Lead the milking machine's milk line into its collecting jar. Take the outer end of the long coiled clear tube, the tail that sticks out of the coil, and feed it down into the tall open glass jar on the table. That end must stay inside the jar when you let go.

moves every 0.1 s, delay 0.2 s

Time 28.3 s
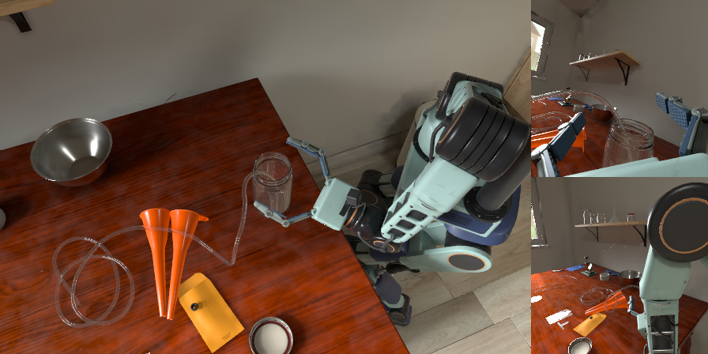C556 R500683381411474538546458578138e571614347

R527500489e530501489
R522500490e525501492
R515500494
R508500496
R504500498
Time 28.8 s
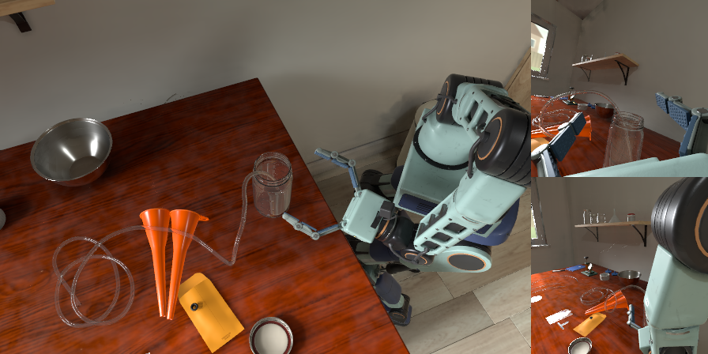C556 R515684374411474538546458578138e584614343

hold
hold
hold
hold
hold
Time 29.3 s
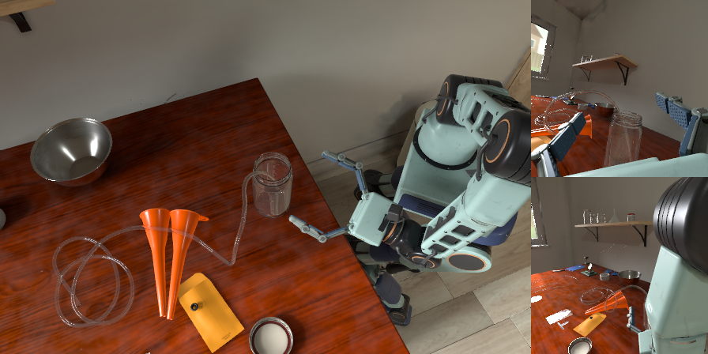C556 R517684373411474539546458578138e586614342

hold
hold
hold
hold
hold
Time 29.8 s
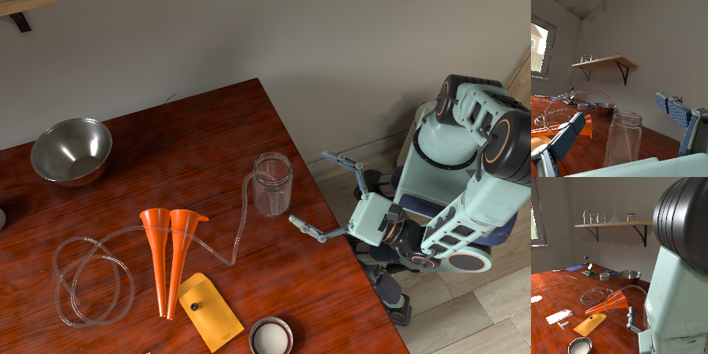C556 R517684373411474539546458578138e585614342

done
